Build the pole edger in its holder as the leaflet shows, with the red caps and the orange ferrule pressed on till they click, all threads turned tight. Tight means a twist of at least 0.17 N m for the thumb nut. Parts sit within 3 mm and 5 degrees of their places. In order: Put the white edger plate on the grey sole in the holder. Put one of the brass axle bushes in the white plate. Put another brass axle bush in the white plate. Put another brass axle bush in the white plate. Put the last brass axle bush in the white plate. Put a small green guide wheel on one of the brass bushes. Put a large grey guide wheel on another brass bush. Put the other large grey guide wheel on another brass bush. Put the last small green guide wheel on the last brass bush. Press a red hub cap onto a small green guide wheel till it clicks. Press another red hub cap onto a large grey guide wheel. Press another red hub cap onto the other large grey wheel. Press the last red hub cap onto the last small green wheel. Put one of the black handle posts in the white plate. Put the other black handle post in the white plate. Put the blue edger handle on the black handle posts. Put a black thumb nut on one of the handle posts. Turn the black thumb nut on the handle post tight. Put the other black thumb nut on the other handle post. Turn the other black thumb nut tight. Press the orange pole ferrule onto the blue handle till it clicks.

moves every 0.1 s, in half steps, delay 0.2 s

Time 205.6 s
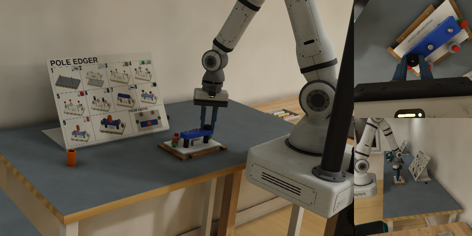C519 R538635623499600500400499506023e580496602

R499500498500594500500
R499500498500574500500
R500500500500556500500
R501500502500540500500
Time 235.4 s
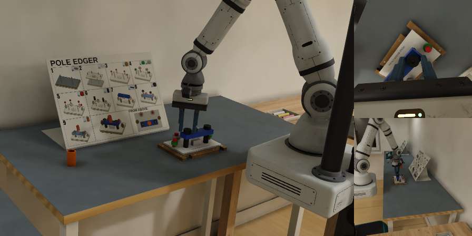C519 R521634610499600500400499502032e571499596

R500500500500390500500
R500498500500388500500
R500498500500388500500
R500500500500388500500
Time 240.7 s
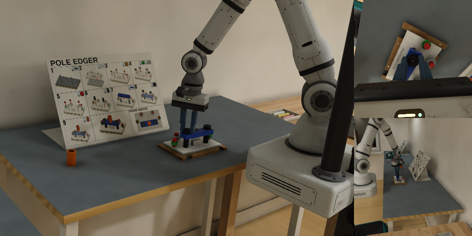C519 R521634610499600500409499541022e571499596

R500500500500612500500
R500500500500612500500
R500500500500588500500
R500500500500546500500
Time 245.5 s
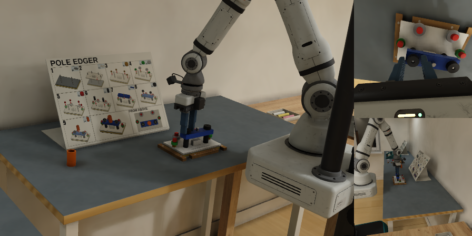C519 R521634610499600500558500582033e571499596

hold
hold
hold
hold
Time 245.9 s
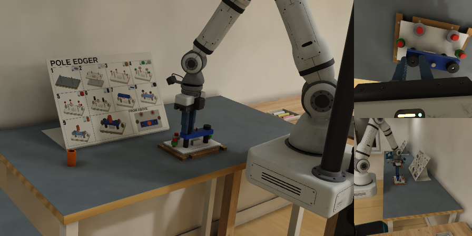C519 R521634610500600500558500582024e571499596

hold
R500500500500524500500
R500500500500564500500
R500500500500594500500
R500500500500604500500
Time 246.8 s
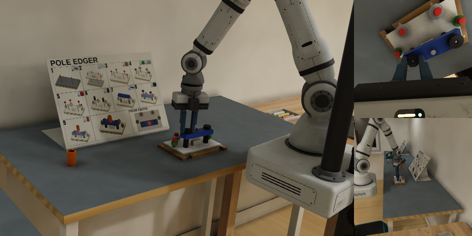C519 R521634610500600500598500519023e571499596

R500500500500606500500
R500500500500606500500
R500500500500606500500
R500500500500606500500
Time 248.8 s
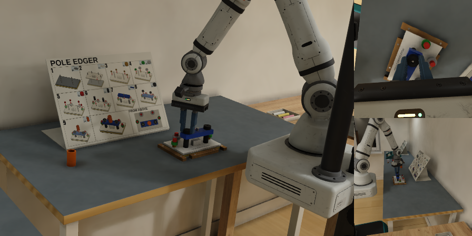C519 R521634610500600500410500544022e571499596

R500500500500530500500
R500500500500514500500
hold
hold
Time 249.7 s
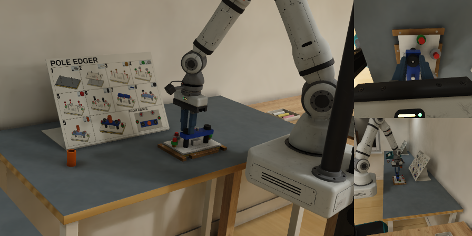C519 R521635610500600500432500573029e571499596

R499482498
R489472493500500500508
R470466485500498500500
R446472474
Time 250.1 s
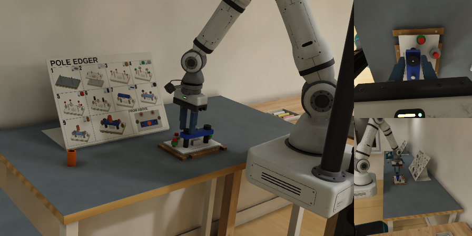C519 R521633610500600500432500574033e572499596

R426488465500496500500
R411502456
R404508454500496500500
R403508453500496500500
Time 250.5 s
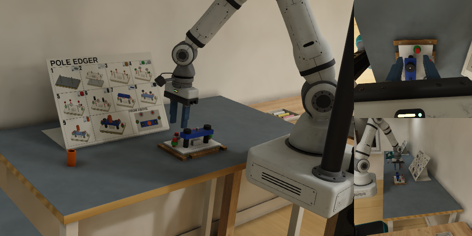C519 R511628605500600500431500572041e570499593

R403510453498496501500
R401510451498496501500
R401510451500496500500
R401510451501496502500
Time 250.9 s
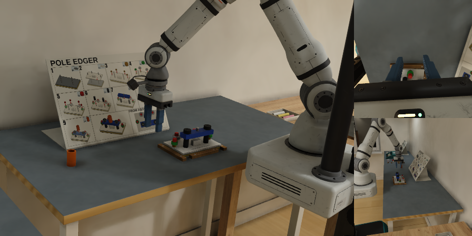C519 R490629595500600500429500570041e557507589

R403510453500496503500
R403510453498496501500
R401510454498496501500
R401510454500496500500
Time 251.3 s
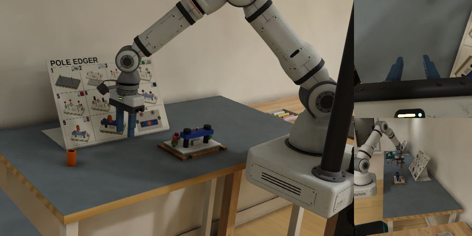C519 R470631585500600501427500568041e544518585

R403510453501496502500
R410514455500496503500
R422518460498496501500
R442518472
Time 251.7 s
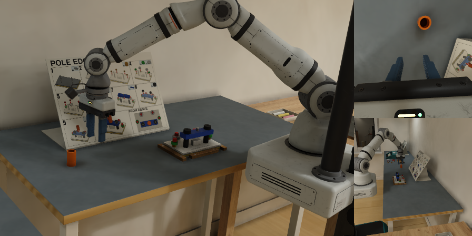C519 R449633575500600501425500566041e532534580

R467518485
R485512494
hold
hold
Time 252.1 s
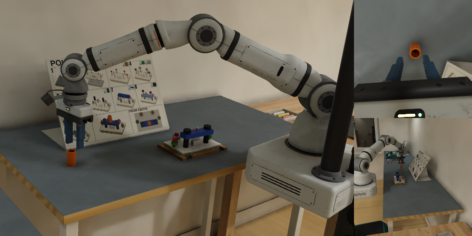C519 R437637569501600500424500565041e524549577

hold
hold
R497504500
R494512499501498502500
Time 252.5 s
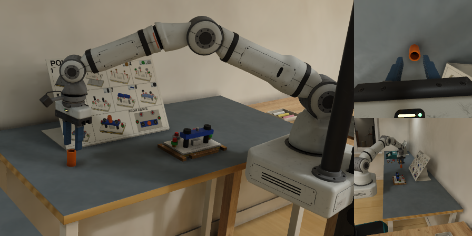C519 R436638569500600500424500565041e523550577

R496522501
R496526501
R498530501
R500532500
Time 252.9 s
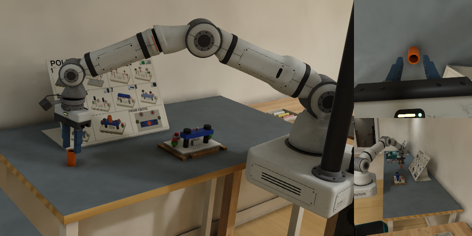C519 R435641569499600500423499564041e523552576

R500524500
R500514500
hold
hold
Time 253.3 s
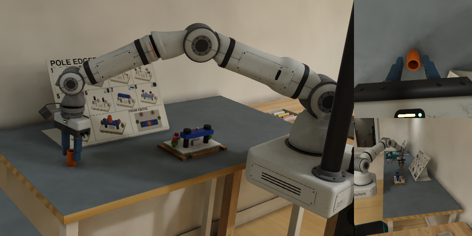C519 R435646569499600500423499564041e521555576

hold
R500500500500500500460
hold
hold
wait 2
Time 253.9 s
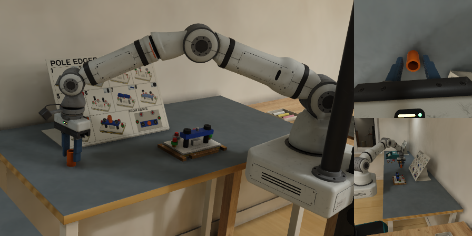C519 R435647569499600500423499564037e521556576

hold
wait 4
R503486500
R507474502
R524458511
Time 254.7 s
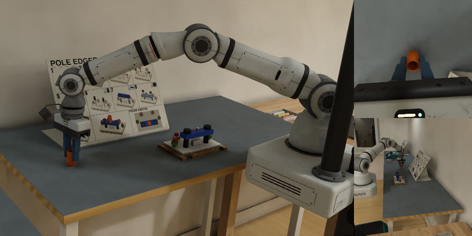C519 R435647569499600500423499564025e521556576

R544454523
R570458536499498498500
R588468545
R596474549500496500500
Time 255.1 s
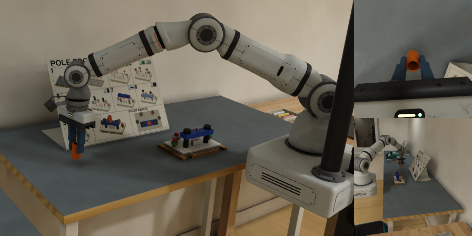C519 R440640571499600500423499564025e525546578

R599476549
R601476549502496499500
R600476551
R600476551500498497500
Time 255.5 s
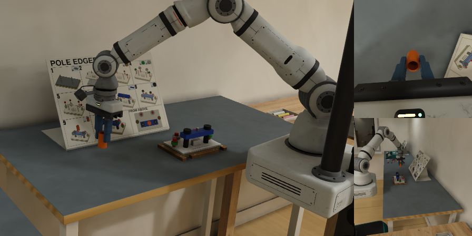C519 R459634581498600500422499563025e537526583

R600478551499498498500
R600478551499496498500
R600478551
R600476551502496499500
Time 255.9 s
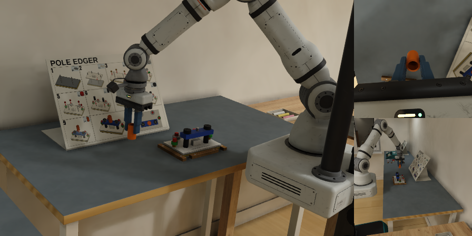C519 R480630591499600500421499561025e551512588

R598476552
R598476552502498499500
R600478551500498497500
R599480549502496499500
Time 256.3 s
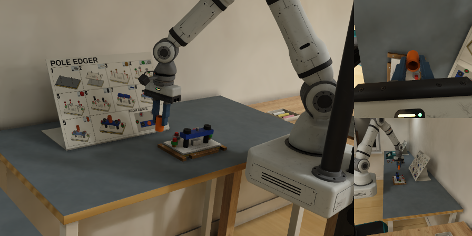C519 R501625602499600500419499559025e566502592

R595482547
R578496540500498500500
R558510530499498498500
R534520519
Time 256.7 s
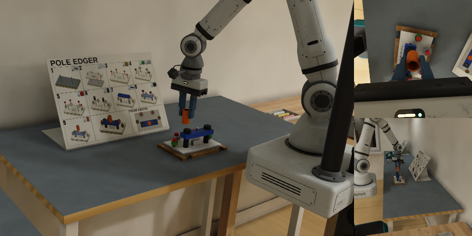C519 R521621612499600500418499557025e582495594

R513520510
R504512502
R500504500
hold
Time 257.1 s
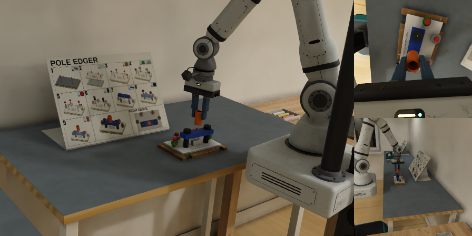C519 R530624616500600500417500556025e584494596

hold
hold
R498504501
R498508501
R500510500
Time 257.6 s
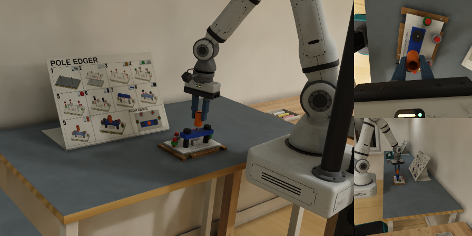C519 R530625616500600500417500557025e584494597

R502510499
R502510499
R500512500
R500514500
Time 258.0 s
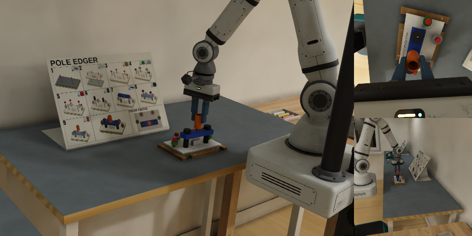C519 R530627616500600500418500557025e582495597

R500512500
R500510500
R500512500
R500514500
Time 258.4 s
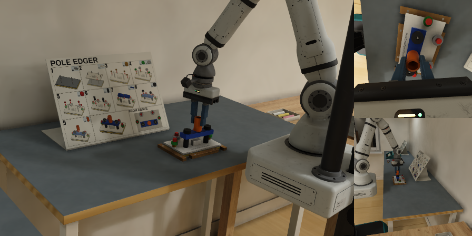C519 R530629616500600500418500557025e580496598

R500518500
R500522500
R500524500
R500524500500500500500
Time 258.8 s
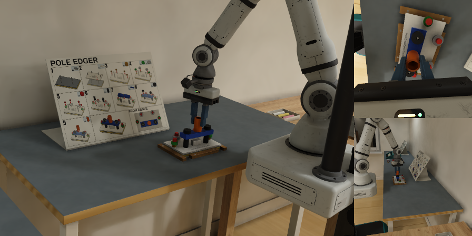C519 R530630616499600500417499557025e579496598

R500520500
R500514500
R500510500
R500504500
R500500500
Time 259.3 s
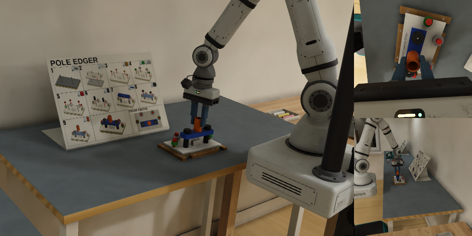C519 R530630616499600500417499556025e579496598

R502498499
hold
hold
R500498500500500500510
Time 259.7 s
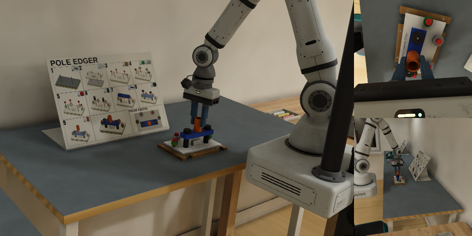C519 R530630616499600500417499556025e580496598

hold
hold
hold
R500496500
R500484500
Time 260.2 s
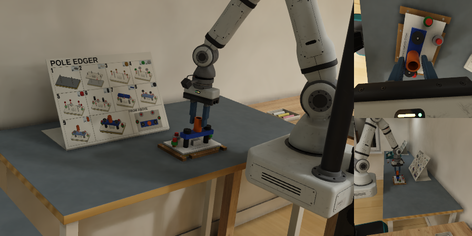C519 R530630616499600500417499556035e580496598

R499466498
R495440491
R490420485500500500524
R484410477
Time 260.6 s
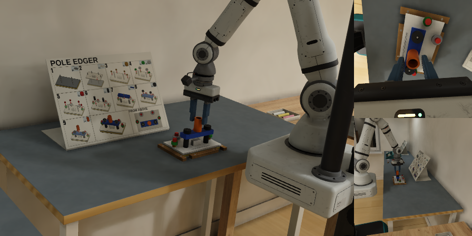C519 R529626616499600500417499556035e583494597

R481418474
R484442477
R490466485
R495484494
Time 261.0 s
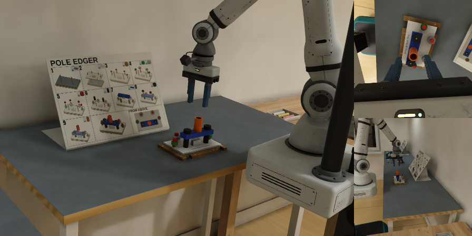C519 R527609612499600501417499556051e594491591

hold
hold
hold
hold
